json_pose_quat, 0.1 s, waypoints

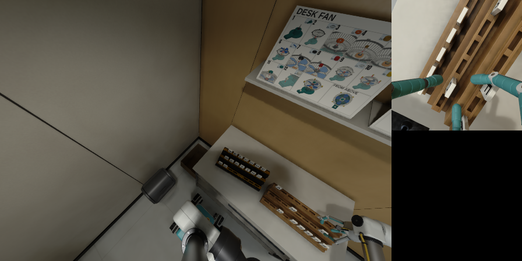R 513 -576 150, -1 1 -100, 100 1 -1, 50, tips 0 -31 200, 27 15 200, -27 15 199. Base. Camera 34 35 1127, 41 38 -83, 67 -74 -1
{"arm": {"position": [0.513, -0.576, 0.150], "rotation": [0.005, -0.703, -0.711, -0.001], "gripper": 0.050, "thumb": [0.000, -0.031, 0.200], "index": [0.027, 0.015, 0.200], "middle": [-0.027, 0.015, 0.199]}, "base": [0.000, 0.000, 0.000]}

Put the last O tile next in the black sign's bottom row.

{"arm": {"position": [0.515, -0.600, 0.133], "rotation": [0.001, -0.705, -0.709, -0.002], "gripper": 0.049, "index": [0.028, 0.015, 0.200], "middle": [-0.027, 0.016, 0.199]}}
